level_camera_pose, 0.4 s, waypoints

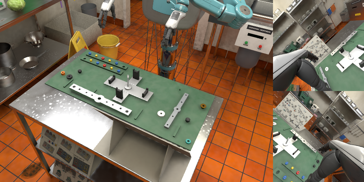R -150 647 1230, 0 100 0, -50 0 -87, 96, tips 15 -12 123, 21 106 124, 4 106 125. L 174 631 1026, 0 100 0, 50 0 87, 96, tips 15 12 123, 21 -106 124, 4 -106 125. Base. Camera 978, 1 70 72, 100 -1 0
R462662558500600500450500413096t500500500i500500500m500500500 L543658506500600500550500587096t500500500i500500500m500500500 B500500500

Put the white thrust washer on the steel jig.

L543658507500600500550500587096 B498530504
